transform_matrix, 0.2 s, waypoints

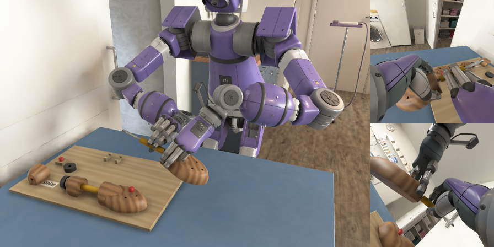R 550 -21 156, 93 -18 -31, 36 41 84, 12, tips 16 33 124, 24 60 125, 7 59 125, -10 43 56. L 546 34 137, -2 -59 -81, -100 -6 6, 55, tips 15 -11 124, 23 -80 125, 6 -82 126, -10 -43 55. Base. Camera 1166 415 559, -80 -43 -41, -47 88 -1
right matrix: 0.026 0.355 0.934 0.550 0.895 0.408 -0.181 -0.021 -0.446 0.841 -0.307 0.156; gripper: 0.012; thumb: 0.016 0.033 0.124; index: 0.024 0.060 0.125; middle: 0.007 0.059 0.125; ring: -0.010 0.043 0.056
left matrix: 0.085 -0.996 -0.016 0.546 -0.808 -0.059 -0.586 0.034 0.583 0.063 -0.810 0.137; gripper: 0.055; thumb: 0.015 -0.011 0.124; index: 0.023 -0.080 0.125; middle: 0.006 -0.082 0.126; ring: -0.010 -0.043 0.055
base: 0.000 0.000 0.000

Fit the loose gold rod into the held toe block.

right matrix: 0.026 0.355 0.934 0.550 0.895 0.409 -0.180 -0.021 -0.446 0.841 -0.307 0.156; gripper: 0.000; thumb: 0.015 0.049 0.118; index: 0.023 0.053 0.123; middle: 0.006 0.050 0.120
left matrix: 0.085 -0.996 -0.016 0.546 -0.810 -0.060 -0.584 0.035 0.581 0.062 -0.812 0.138; gripper: 0.040; thumb: 0.022 -0.068 0.102; index: 0.021 -0.049 0.117; middle: 0.005 -0.052 0.115
